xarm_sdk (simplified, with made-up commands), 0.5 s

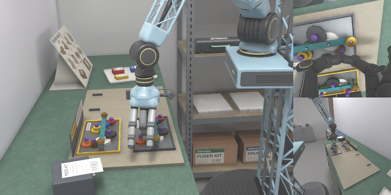R 507 404 64, 1 4 -100, 9 100 4, 0, tips 0 -11 157, 30 117 163, 0 6 160, -30 115 164. Base. Camera 407 1512 639, 8 -92 -37, -100 -7 -3
arm.set_servo_cartesian([507.2, 404.3, 63.6, 177.5, 0.1, 175.0])
arm.set_gripper_position(0)
arm.move_thumb(0.0, -11.2, 157.0)
arm.move_index(30.3, 116.7, 162.9)
arm.move_middle(0.0, 5.6, 159.6)
arm.move_ring(-30.3, 115.5, 164.1)
base.move(0.0, 0.0, 0.0)

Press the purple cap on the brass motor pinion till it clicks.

arm.set_servo_cartesian([501.0, 406.0, 48.8, 177.6, 0.0, 174.9])
arm.move_thumb(0.0, -6.1, 153.1)
arm.move_index(30.3, 101.5, 172.9)
arm.move_middle(0.0, -3.8, 152.6)
arm.move_ring(-30.3, 100.6, 173.6)
base.move(0.1, 0.0, 0.0)
